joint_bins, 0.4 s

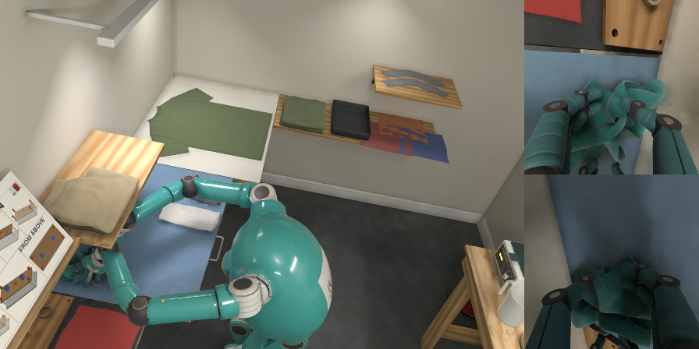R joints 100 34 -67 71 53 -74 -118, 698 -44 841, 51 0 -86, -86 0 -51, 25, tips 0 -22 146, 12 21 147, -12 21 147. L joints 98 43 -69 76 -123 70 59, 706 104 841, 51 0 -86, 86 0 51, 25, tips 0 22 146, 12 -21 146, -12 -20 146. Torso joints 403. Base. Camera 68 1099 2351, 2 -77 -64, -98 -14 13

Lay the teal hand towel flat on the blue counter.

129 123 130 113 139 127 115 52 128 128 128 128 128 128 128 128 128 130 123 130 113 141 131 113 52 128 128 128 128 128 128 128 128 128 128 128 128 128
